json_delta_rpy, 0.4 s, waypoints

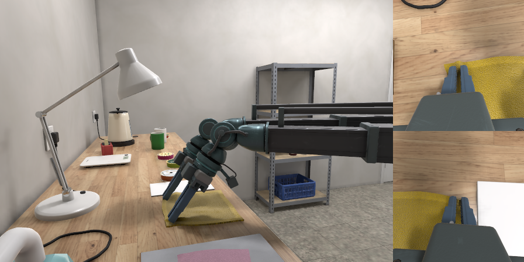R 934 305 927, 43 38 -82, 67 -74 1, 7. L 837 401 928, 43 39 -82, 68 -73 1, 6. Camera 475 858 1228, 53 -84 -15, -85 -53 -2

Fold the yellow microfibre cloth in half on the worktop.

{"right": {"position": {"x": -0.3, "y": 2.6, "z": -1.0}, "rotation": {"roll": -0.1, "pitch": 0.6, "yaw": 0.0}, "grip": 0.03}, "left": {"position": {"x": 1.8, "y": -1.6, "z": -1.0}, "rotation": {"roll": 0.0, "pitch": 0.5, "yaw": 0.0}, "grip": 0.02}}
